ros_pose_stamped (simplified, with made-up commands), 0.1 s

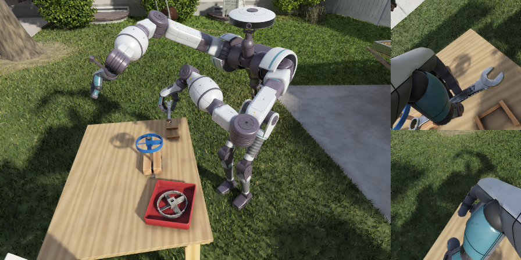R 930 -256 1241, 58 -3 -82, -24 -96 -13, 30, tips 24 23 135, 24 93 137, 9 54 93. L 558 -152 1081, 3 -1 -100, -83 55 -3, 14, tips 20 -41 152, 29 -75 154, 5 -75 154. Base. Camera 1174 859 1786, -51 -63 -59, -78 62 1
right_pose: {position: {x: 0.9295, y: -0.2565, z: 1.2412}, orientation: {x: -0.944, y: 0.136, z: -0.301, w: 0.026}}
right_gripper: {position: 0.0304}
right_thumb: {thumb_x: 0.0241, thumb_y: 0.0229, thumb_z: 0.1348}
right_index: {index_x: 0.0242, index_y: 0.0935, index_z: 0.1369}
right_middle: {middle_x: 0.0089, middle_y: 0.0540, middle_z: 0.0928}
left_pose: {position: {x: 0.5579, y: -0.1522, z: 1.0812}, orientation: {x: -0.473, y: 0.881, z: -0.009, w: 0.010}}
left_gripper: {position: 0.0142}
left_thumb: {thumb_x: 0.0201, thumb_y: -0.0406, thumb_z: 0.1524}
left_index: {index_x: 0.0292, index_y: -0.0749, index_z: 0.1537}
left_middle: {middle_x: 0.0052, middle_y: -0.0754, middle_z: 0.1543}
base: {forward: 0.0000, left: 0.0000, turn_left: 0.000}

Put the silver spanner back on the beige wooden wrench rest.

right_pose: {position: {x: 0.9299, y: -0.2561, z: 1.2431}, orientation: {x: -0.943, y: 0.135, z: -0.302, w: 0.026}}
right_gripper: {position: 0.0313}
right_thumb: {thumb_x: 0.0242, thumb_y: 0.0226, thumb_z: 0.1348}
right_index: {index_x: 0.0246, index_y: 0.0939, index_z: 0.1371}
right_middle: {middle_x: 0.0089, middle_y: 0.0540, middle_z: 0.0929}
left_pose: {position: {x: 0.5386, y: -0.1701, z: 1.0302}, orientation: {x: -0.469, y: 0.883, z: -0.010, w: 0.008}}
left_gripper: {position: 0.0006}
left_thumb: {thumb_x: 0.0215, thumb_y: -0.0591, thumb_z: 0.1467}
left_index: {index_x: 0.0297, index_y: -0.0638, index_z: 0.1502}
left_middle: {middle_x: 0.0057, middle_y: -0.0682, middle_z: 0.1514}
